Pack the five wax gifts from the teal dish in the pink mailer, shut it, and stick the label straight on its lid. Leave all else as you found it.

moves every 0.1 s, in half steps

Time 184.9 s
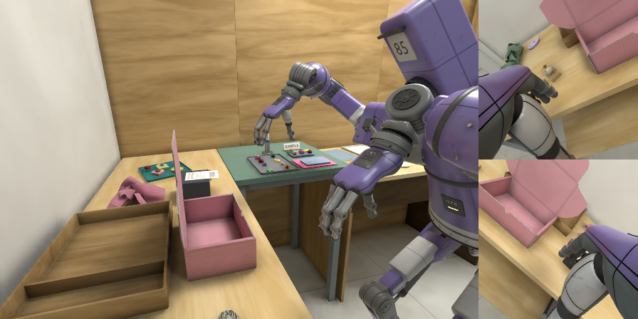C518 R527546445500600500409500460096t515488623i521606624m504606625r487607622e592515516 L549564353500600500592500540096t515512623i521394624m504394625r487393622e609531298

hold
R500496500 L500496500
R502488500e498492502 L500488500e494506502
R502476502e498482502 L502474500e492506504
R500466502e498470502 L502466502e494496506
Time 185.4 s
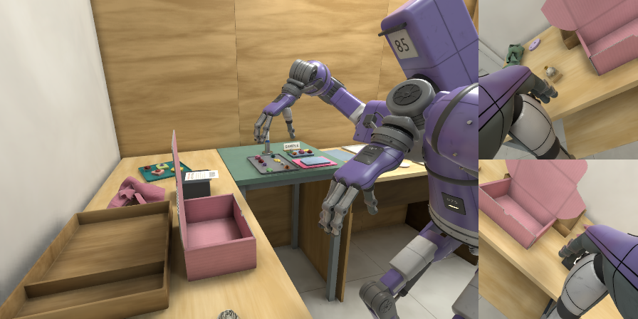C518 R528544446500600500408500460096t515488623i521606624m504606625r487607622e592513516 L549561353500600500592500540096t515512623i521394624m504394625r487393622e609532299

R500456500e500460500 L500456502e496486508
R500446500e502452498 L500446500e494480510
R500450500e504454500 L500452500e498478508
R500458500500500502500e502458500 L500458500e500476506
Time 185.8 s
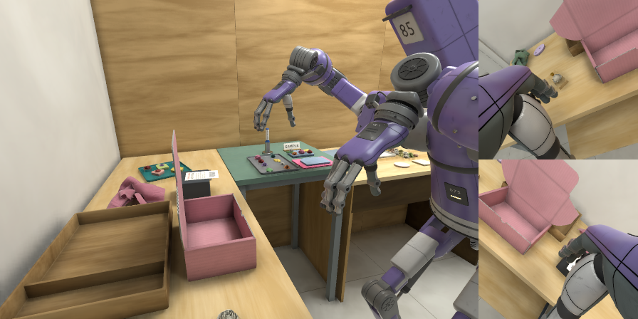C518 R528534446500600500409500460096t515488623i521606624m504606625r487607622e592504516 L550551353500600500592500540096t515512623i521394624m504394625r487393622e608528300

R500460500e502458502 L500460500e500474506
R500454500e504454500 L500454500498500502500e500470506
R500454500e502454498 L500456500e500470506
R500460500e502456500 L500460500500500500500e500472506
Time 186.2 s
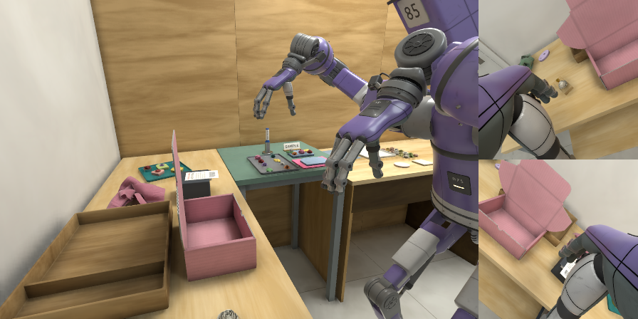C518 R528524446499600500409499460096t515488623i521606624m504606625r487607622e593494515 L550542353499600499592501540096t515512623i521394624m504394625r487393622e608522302

R500460500e502456500 L500460500e502470506
R500456498e502452500 L498456500e500466506
R500454498e502452498 L500454500e500466506
R500454500e502454498 L500454500e500468506
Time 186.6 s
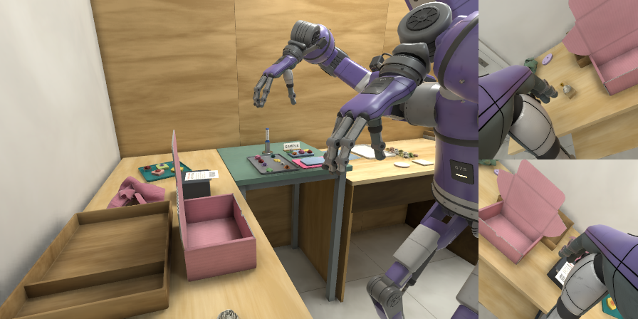C518 R528516445499600500409499460096t515488623i521606624m504606625r487607622e593485515 L549533353499600500592501540096t515512623i521394624m504394625r487393622e608515303

R500456502e504456500 L500456500e500470506
R500456500e504454500 L500456500e500468508
R500460500e502456500 L500460500e502470506
R500454500e502452500 L500456500e500468508
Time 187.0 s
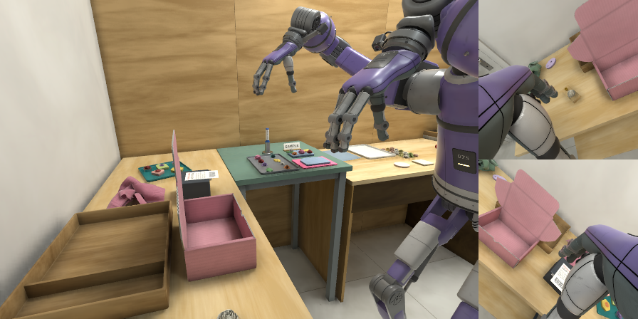C518 R528507446499600500409499460096t515488623i521606624m504606625r487607622e594476515 L549524353499600500592501540096t515512623i521394624m504394625r487393622e608509305

R500454500e504450500 L500454500e500468508
R498456500e504450498 L500454500e500468510
R498462500e502454500 L500462500e500474510
R498470500e500458502 L498474500e504480508
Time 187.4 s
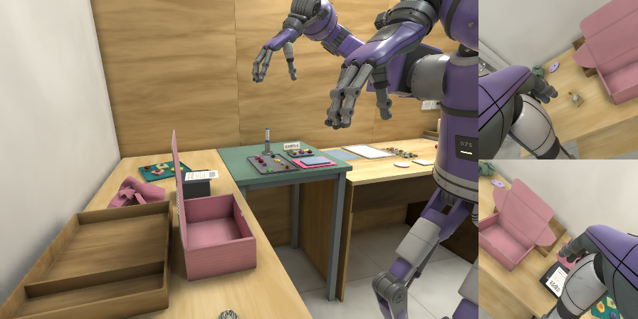C518 R528498446499600500409499460096t515488623i521606624m504606625r487607622e594466515 L550515353499600500592501540096t515512623i521394624m504394625r487393622e608502306

R498482498500500498500e498468502 L498484500e502492508
Le498506508
R500504500 L500504500500500498500
hold
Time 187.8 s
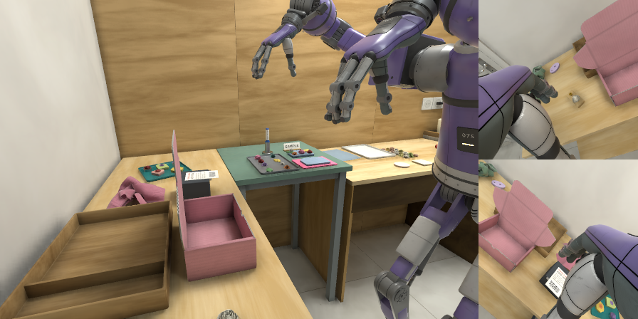C518 R527496445500600500409500460096t515488623i521606624m504606625r487607622e594462515 L549514353500600500592500540096t515512623i521394624m504394625r487393622e608503308

hold
hold
E500502
E503518
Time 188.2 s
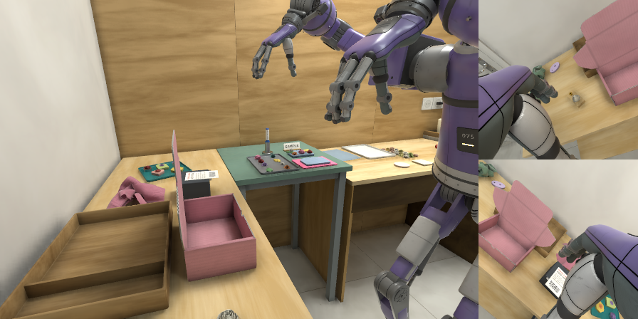C518 R527496445500600500409500460096t515488623i521606624m504606625r487607622e594462515 L549514353500600500592500540096t515512623i521394624m504394625r487393622e608502308

E509545
E514572
E516581
E513568
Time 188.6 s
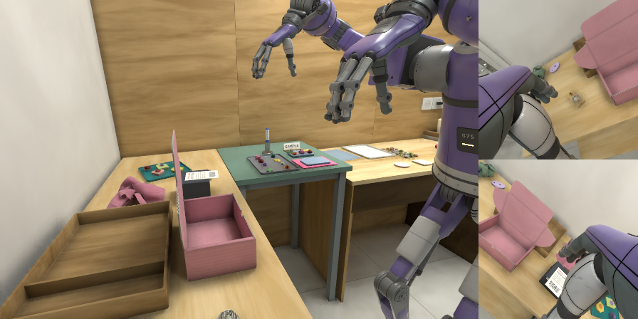C518 R527496446500600500409500460096t515488623i521606624m504606625r487607622e594462515 L549514353500600500592500540096t515512623i521394624m504394625r487393622e608502308

hold
hold
hold
hold
hold
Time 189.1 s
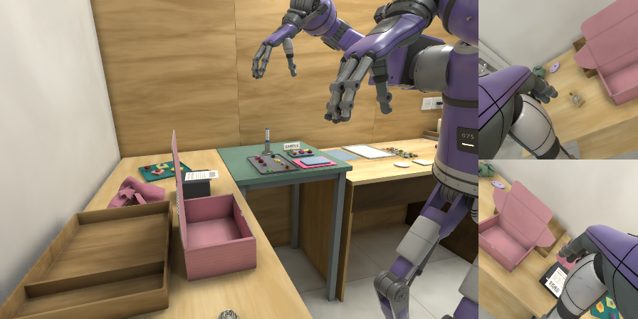C518 R527496446500600500409500460096t515488623i521606624m504606625r487607622e594462515 L549513353500600500592500540096t515512623i521394624m504394625r487393622e608502308

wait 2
Rm500499500
Ri498500500m500485500r500492501
Ri496500500m500453485r500462496
Ri495500500m501445465r502437471
Rm502459453r502448450
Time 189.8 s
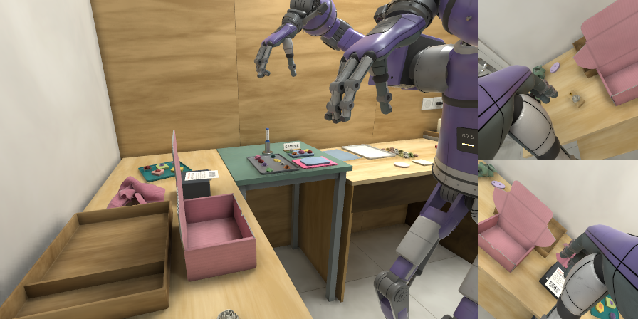C518 R527496446500600500409500460080t515488623i517606624m504560610r487565615e594462515 L549513353500600500592500540096t515512623i521394624m504394625r487393622e608502308

Ri498500500m502483465r503474455
Rr501496474
hold
Rr500501495
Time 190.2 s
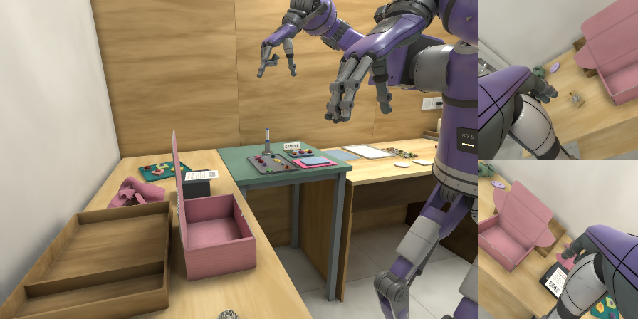C518 R527496446500600500409500460072t515488623i515605624m506543575r490540568e594462515 L549513353500600500592500540096t515512623i521394624m504394625r487393622e608502308

Lt505497501i500497499m500499500
Rr500500499 Lt534476501i501487494m500492499r500497499
Lt557446489i503478488m500478495r499488496
Lt552421469i505469477m500465486r497476488
